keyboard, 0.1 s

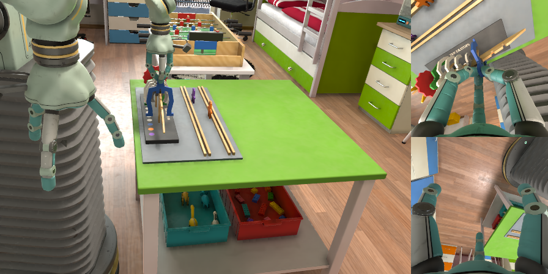R -192 332 492, 0 100 0, 2 0 100, 142, tips 0 -82 147, 71 41 147, -71 41 147. L -110 455 1133, 2 100 -1, 23 -1 -97, 0, tips 0 11 146, 5 -4 145, -5 -5 144. Base. Camera 650, 4 51 86, 100 -9 0

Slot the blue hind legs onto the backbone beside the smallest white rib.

L> f7 s1 z39
